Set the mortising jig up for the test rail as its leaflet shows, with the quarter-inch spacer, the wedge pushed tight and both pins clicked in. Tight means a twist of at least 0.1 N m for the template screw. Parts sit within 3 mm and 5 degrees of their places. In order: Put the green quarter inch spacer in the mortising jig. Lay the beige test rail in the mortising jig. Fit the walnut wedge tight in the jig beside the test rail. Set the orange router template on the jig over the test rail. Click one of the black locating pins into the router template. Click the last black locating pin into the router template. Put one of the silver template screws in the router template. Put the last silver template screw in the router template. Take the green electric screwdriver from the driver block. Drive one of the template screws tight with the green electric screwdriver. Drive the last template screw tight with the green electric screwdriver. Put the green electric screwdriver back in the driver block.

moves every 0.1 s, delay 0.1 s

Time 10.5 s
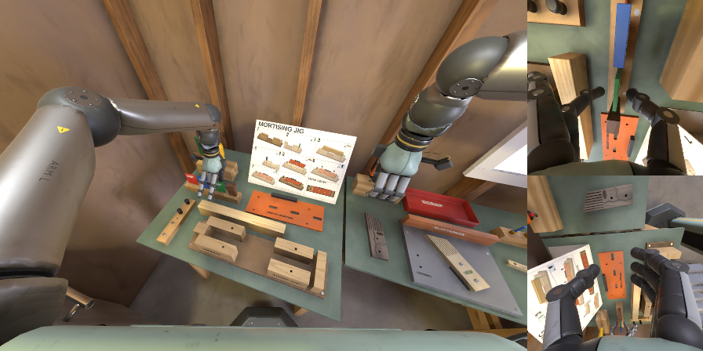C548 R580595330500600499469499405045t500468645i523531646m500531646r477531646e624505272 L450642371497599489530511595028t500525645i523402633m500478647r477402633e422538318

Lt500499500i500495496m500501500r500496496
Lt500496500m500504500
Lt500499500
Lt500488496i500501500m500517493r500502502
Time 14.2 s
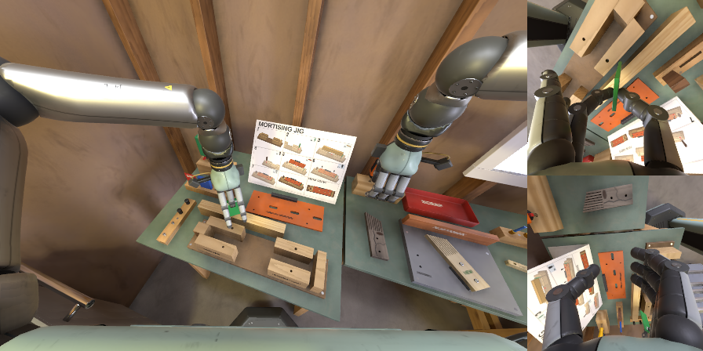C548 R580595330500600499469499405045t500468645i523531646m500531646r477531646e624505272 L476617329504599490463511592001t500511644i523414642m500493646r477422645e408523309

L544498471499482499500e529500510
L543499472500483499500e530504510
L543499472500483500500e533506511
L542499473499483500500e536505509
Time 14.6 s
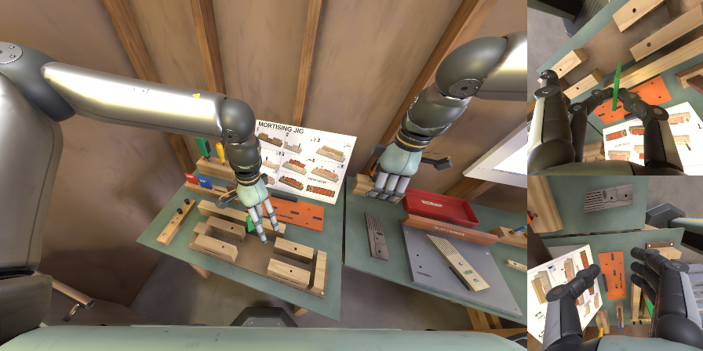C548 R580595330500600499469499405045t500468645i523531646m500531646r477531646e623505272 L493616319506599491443511581001t500511644i523414642m500493646r477422645e421523314

L542501473499483499500e538505507
L543502472500483499500
L543502472500482500500
L542503472500482500500
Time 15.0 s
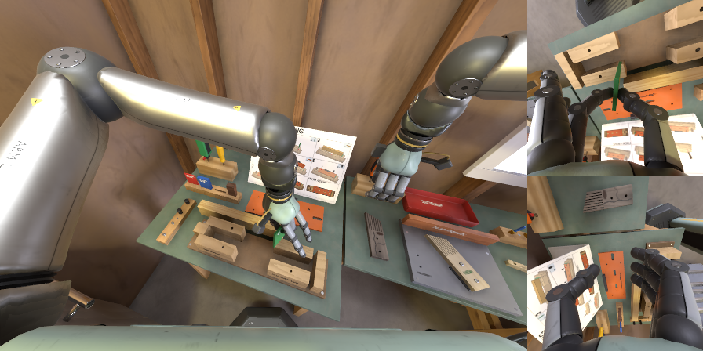C548 R580595330500600499469499405045t500468645i523531646m500531646r477531646e623505272 L515617307508599493422511561001t500511644i523414642m500493646r477422645e438525317

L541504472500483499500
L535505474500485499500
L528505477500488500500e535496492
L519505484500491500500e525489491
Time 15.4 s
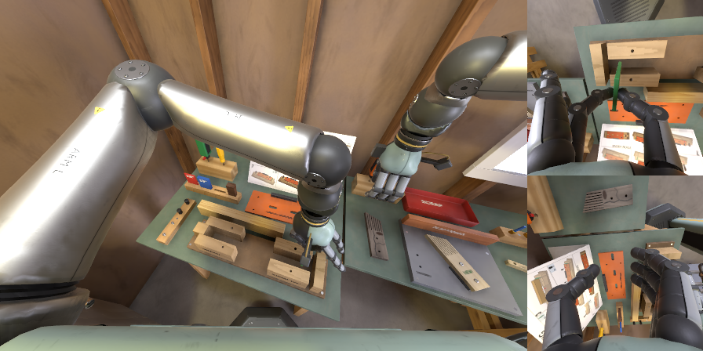C548 R580595330500600499469499405045t500468645i523531646m500531646r477531646e623505272 L533619295510599495409511540001t500511644i523414642m500493646r477422645e457529317

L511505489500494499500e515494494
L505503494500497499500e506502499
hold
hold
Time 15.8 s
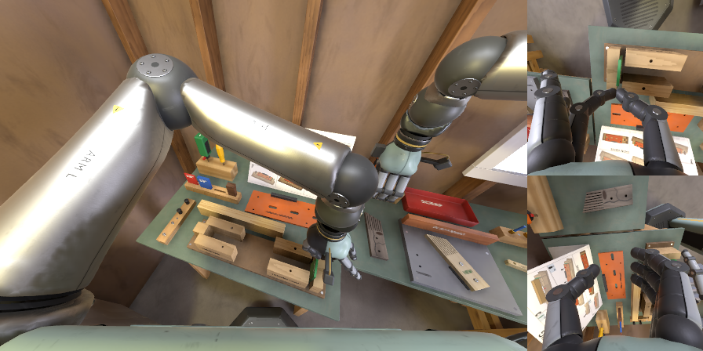C548 R580595330499600500469499405045t500468645i523531646m500531646r477531646e623505273 L539621291510599497405511530000t500509644i523414642m500496645r477422645e465527315

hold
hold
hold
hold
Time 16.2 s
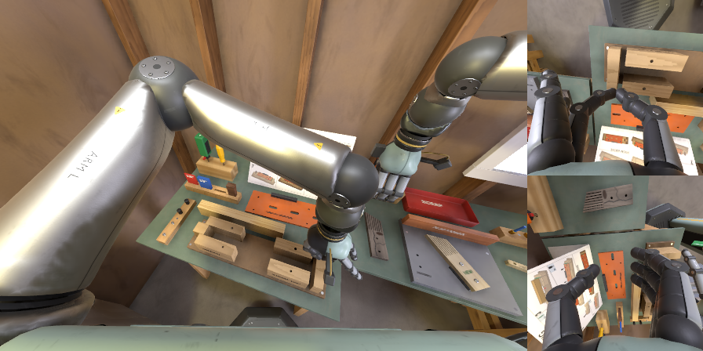C548 R580595330499600499469499405045t500468645i523531646m500531646r477531646e623505272 L539621291510599496405511530000t500509644i523414642m500496645r477422645e465527315

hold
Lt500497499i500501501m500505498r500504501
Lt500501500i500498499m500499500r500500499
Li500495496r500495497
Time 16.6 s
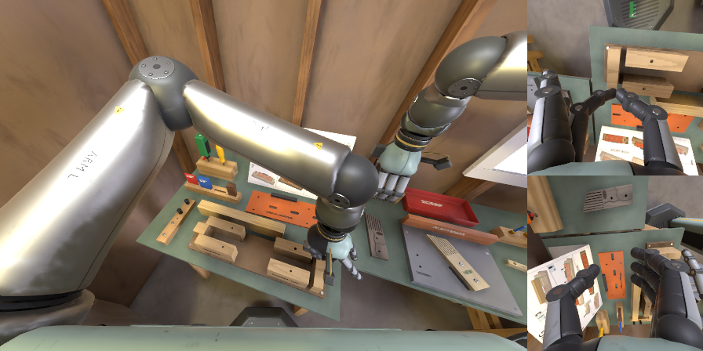C548 R580595330499600499469499405045t500468645i523531646m500531646r477531646e623505272 L539621291510599496405511530000t500509644i523414642m500496645r477423646e465527315

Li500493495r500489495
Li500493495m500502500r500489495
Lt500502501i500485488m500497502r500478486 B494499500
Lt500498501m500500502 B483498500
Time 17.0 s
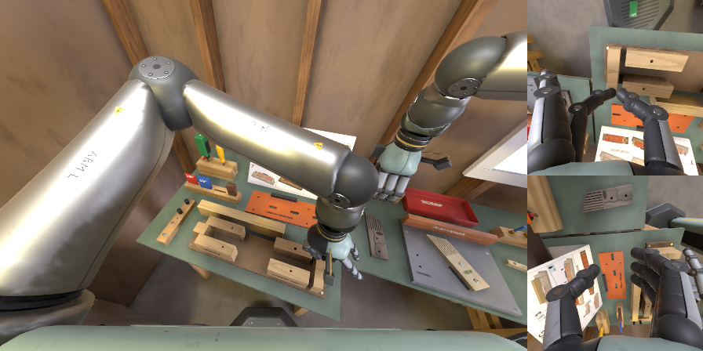C548 R580595330499600499469499405045t500468645i523531646m500531646r477531646e623505272 L539621291510599496405511530000t500510644i523411640m500494645r477415642e465527315

Lm500501501 B471497501
Lt500497500 B461495500
Lt500499500m500503499 B452494500
Lt500494497i500498498m500511495r500499499 B445493501
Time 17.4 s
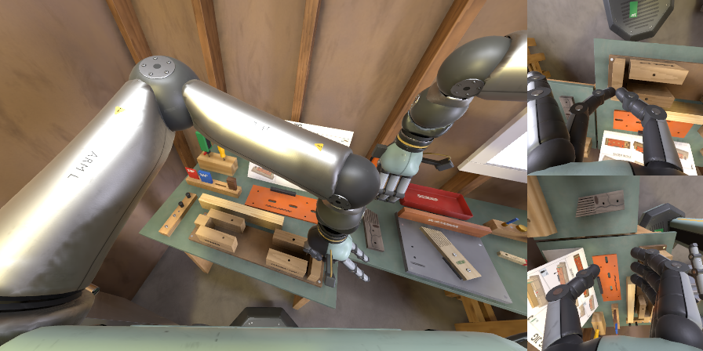C548 R580595329500600499469499405045t500468645i523531646m500531646r477531646e624505270 L539621289510599496405511530000t500510645i523402633m500494647r477400631e466527313

Lt500489495i500501501m500518491r500503502 B519502500
Lt500487494i500504503m500520489r500506505
Lt500489494i500506504m500518490r500507506
Li500506504r500505504
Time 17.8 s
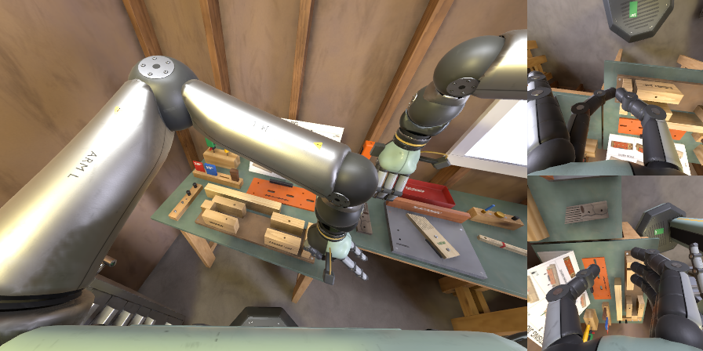C545 R579592336499600504470503405046t500468645i523531646m500531646r477531646e619506290 L538620297510600500406509532000t500508644i523403634m500496646r477404635e462528331

Li500507504m500517490r500504503
Lt500491494i500507504r500503502
Lt500491495i500507504m500516491r500503502
Lt500491495i500507504
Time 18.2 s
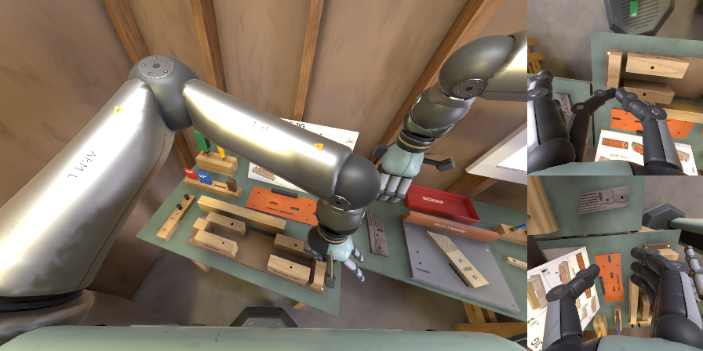C549 R581596325500600498469498405046t500468645i523531646m500531646r477531646e626504259 L540621285511599494405512530000t500508644i523411639m500496646r477409639e468525304

Lt500492495i500507504m500515491r500502501
Li500507503m500514491
R496505517 L496503515498500499500t500492495r500502501 B504500500
R499500503500500500500 Lt500493495i500503501m500513492r500503502
